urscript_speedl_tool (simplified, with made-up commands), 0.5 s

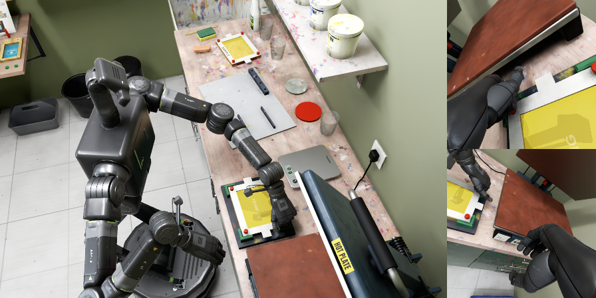R -106 1181 505, 0 100 0, 99 0 -10, 38, tips 15 20 124, 21 74 125, 4 74 126, -12 74 122, -28 76 109. L 147 1362 690, 2 100 -2, -41 2 91, 0, tips 54 -100 78, 23 -46 56, 5 -44 50, -12 -42 47, -29 -43 47. Base. Camera 1383, -4 79 61, 100 5 0

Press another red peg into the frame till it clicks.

right: speedl(in_tool([0.000, 0.004, 0.001, 0.00, 0.00, 0.00]), a=5)
right: rq_move(153)
right: set_thumb([0.000, 0.000, 0.000])
right: set_index([0.000, 0.000, 0.000])
right: set_middle([0.000, 0.000, 0.000])
right: set_ring([0.000, 0.000, 0.000])
right: set_little([0.000, 0.000, 0.000])
left: speedl(in_tool([0.004, -0.001, -0.038, 0.00, 0.00, 0.00]), a=5)
left: rq_move(255)
left: set_thumb([0.000, 0.000, 0.000])
left: set_index([0.000, 0.000, 0.000])
left: set_middle([0.000, 0.000, 0.000])
left: set_ring([0.000, 0.000, 0.000])
left: set_little([0.000, 0.000, 0.000])
set_base([0.000, 0.000, 0.000])
